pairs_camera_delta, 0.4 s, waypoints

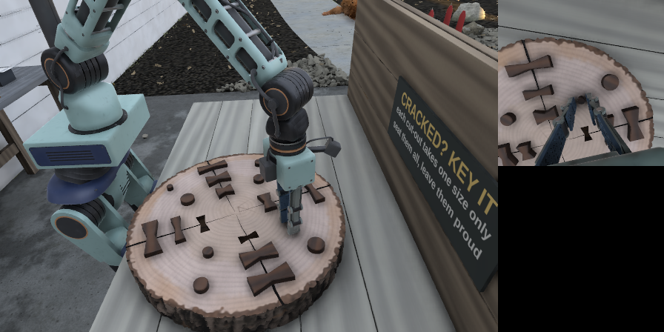R 85 111 659, 9 80 59, 35 53 -77, 25. Base. Camera 574, -8 -80 -59

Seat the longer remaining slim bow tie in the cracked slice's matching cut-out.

position x=+2 y=-66 z=+14 rotation rx=+0.1 ry=+1.8 rz=+1.1 grip=+6 | base forward=+0 left=+0 turn_left=+0.0
